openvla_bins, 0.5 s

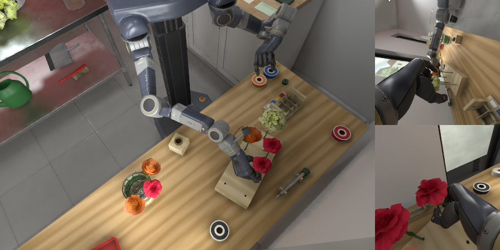R 288 184 965, 80 34 49, -5 86 -51, 6, tips 17 32 106, 18 62 108, 6 43 74, -10 40 66, -21 39 60. L 334 -235 1048, 17 92 36, 87 -31 39, 48, tips 15 -4 125, 15 -90 126, 6 -44 74, -10 -41 66, -21 -39 60. Base. Camera 1938, -6 -47 -88

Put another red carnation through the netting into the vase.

128 128 128 128 128 128 0 128 131 128 129 121 128 128 128 128 128 128 128 128 128 128 128 128 128 128 128 128 127 128 128 128 128 128 128 128 128 128 128 128 128 128 128 128 128 128 128
